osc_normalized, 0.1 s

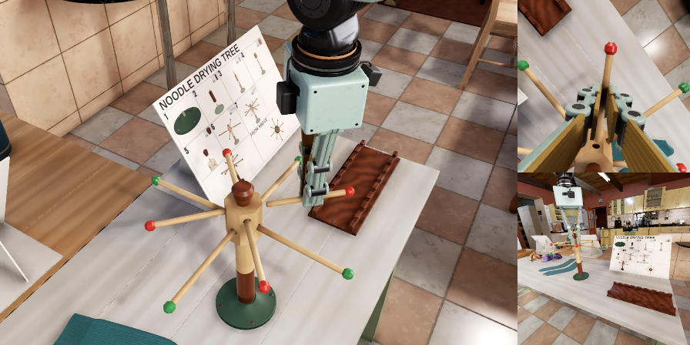R 877 -143 286, 0 0 -100, -69 73 0, 8. Camera 653 400 856, 38 -63 -67, -86 -51 0

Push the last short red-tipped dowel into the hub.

[0.007, 0.009, 0.000, 0.000, 0.000, 0.000, 1.00]
